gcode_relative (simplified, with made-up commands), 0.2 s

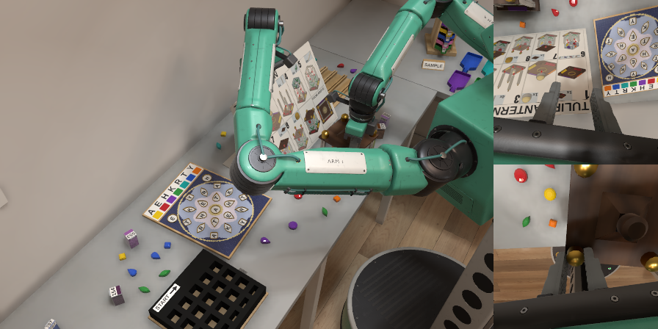R 323 201 180, -1 0 -100, 46 -89 0, 22. L 520 388 343, 1 -2 -100, -4 100 -2, 40. Base. Camera -318 1025 1176, 56 -39 -73, -58 -82 -1

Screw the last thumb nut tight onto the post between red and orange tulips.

T1 G91 G1 X0.2 Y0.6 Z-0.1 A-0.3 B-0.2 C-25.1 S0.0
